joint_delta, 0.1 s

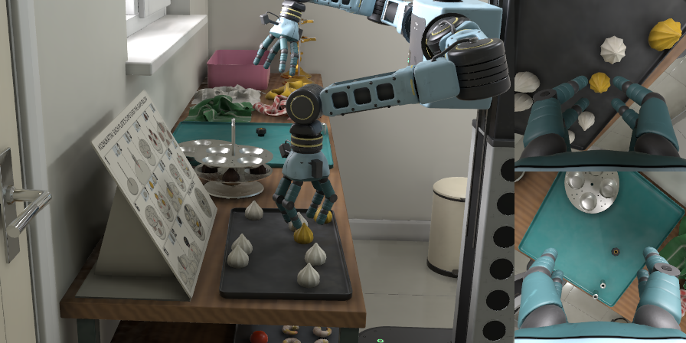R joints 96 82 -83 116 96 -81 90, 461 -313 221, 28 19 -94, 57 -82 0, 112, tips 18 -66 131, 19 66 131, -19 66 132, -19 -66 131. L joints 55 92 -70 110 -94 75 -131, 377 443 56, 0 0 -100, -87 -50 0, 33, tips 19 25 131, 19 -25 131, -19 -25 132, -19 25 131. Torso joints 650. Base. Camera 400 1782 564, 5 -95 -30, -100 -5 1

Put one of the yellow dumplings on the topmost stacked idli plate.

R500500500500500500500499i500500500m500499500r500500500 L484488487487487474505501t500500500i500500500m500500500r500500500 B500500500
